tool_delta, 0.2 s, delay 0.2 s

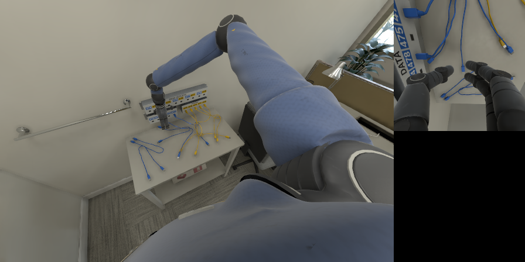R -247 743 659, -5 100 0, 38 2 -92, 24, tips 0 -24 177, 15 23 178, -15 23 178. Base. Head -27 51. Camera 911, 0 78 63, 100 0 0

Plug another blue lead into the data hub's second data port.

R439516557497505463499t500499499i500500500m500501501 B500500500
